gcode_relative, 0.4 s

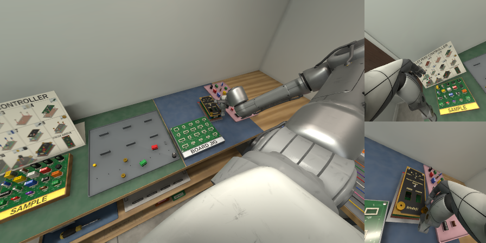R 424 -616 57, 0 0 -100, 71 -71 0, 14, tips 16 29 122, 18 73 124, 7 47 78, -11 43 70. L 580 344 417, 0 0 -100, -100 0 0, 104, tips 9 10 133, 25 -112 135, 6 -113 135, -11 -113 131. Base. Head -39 48. Camera 115 -51 638, 51 -42 -75, -63 -77 0

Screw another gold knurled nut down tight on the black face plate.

T1 G91 G1 X0.0 Y-0.6 Z-0.3 A0.0 B-0.2 C22.6 S14.0
T1 M100 (ring) 0.0 -0.1 1.1
